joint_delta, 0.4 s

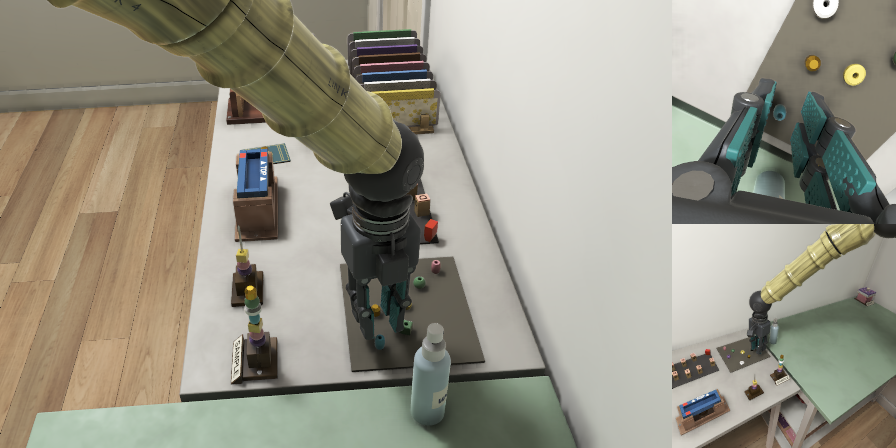R joints 131 25 2 91 -27 -41 -60, 785 -439 57, 0 1 -100, 89 -45 -1, 26. Torso joints 621. Base. Camera 331 -836 691, 54 56 -63, 70 -71 -2

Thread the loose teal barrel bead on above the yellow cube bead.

R487500500499499512501500 B500500500
